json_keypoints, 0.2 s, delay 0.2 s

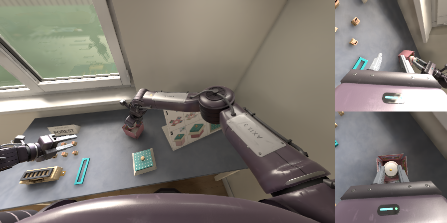R 527 230 115, 18 43 -88, 92 -39 0, 34. L 381 496 155, 63 -34 -69, 46 -55 70, 51. Base. Head 0 50. Camera 132 5 696, 64 0 -77, 0 -100 0
{"right": {"points": [504.8, 178.0, 220.7, 501.6, 240.8, 115.0, 551.7, 219.4, 114.7]}, "left": {"points": [304.8, 537.4, 238.5, 397.2, 476.6, 180.0, 364.2, 515.7, 130.5]}, "base": [0.0, 0.0, 0.000], "head": [0.000, 0.872]}

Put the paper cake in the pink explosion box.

{"right": {"points": [506.4, 176.6, 162.1, 504.6, 238.9, 56.3, 552.4, 218.2, 56.1]}, "left": {"points": [305.0, 537.2, 238.6, 397.4, 476.5, 180.0, 364.4, 515.6, 130.6]}}
